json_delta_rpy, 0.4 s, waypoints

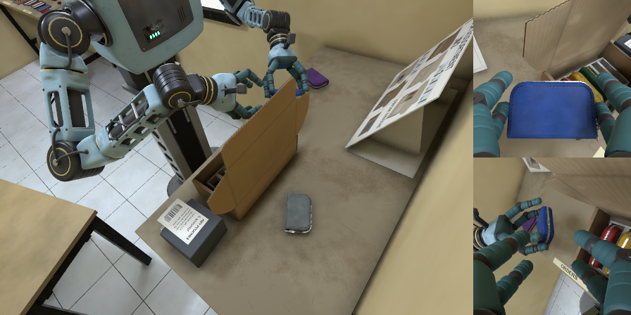R 410 -9 237, 20 79 -58, 36 -61 -70, 43, tips 19 -30 131, 19 30 131, -19 30 131, -19 -30 131. L 417 130 164, 60 -64 -48, -61 -76 25, 86, tips 19 53 133, 19 -49 134, -19 -55 132, -19 55 132. Base. Camera 770 -396 659, -49 39 -78, 75 64 -16

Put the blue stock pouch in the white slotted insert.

{"right": {"position": {"x": -0.3, "y": -0.1, "z": -0.1}, "rotation": {"roll": -0.1, "pitch": 0.0, "yaw": 0.0}, "thumb": {"thumb_x": 0.0, "thumb_y": -0.2, "thumb_z": 0.0}, "index": {"index_x": 0.0, "index_y": 0.4, "index_z": 0.0}, "middle": {"middle_x": 0.0, "middle_y": 0.4, "middle_z": 0.1}, "ring": {"ring_x": 0.0, "ring_y": -0.6, "ring_z": 0.0}}, "left": {"position": {"x": -28.3, "y": -59.4, "z": 24.3}, "rotation": {"roll": -3.4, "pitch": -16.3, "yaw": -11.8}, "thumb": {"thumb_x": 0.0, "thumb_y": 0.7, "thumb_z": -0.2}, "middle": {"middle_x": 0.0, "middle_y": 6.6, "middle_z": 1.2}, "ring": {"ring_x": 0.0, "ring_y": -6.5, "ring_z": 1.2}}, "base": {"forward": 0.1, "left": 0.0, "turn_left": 0.0}}
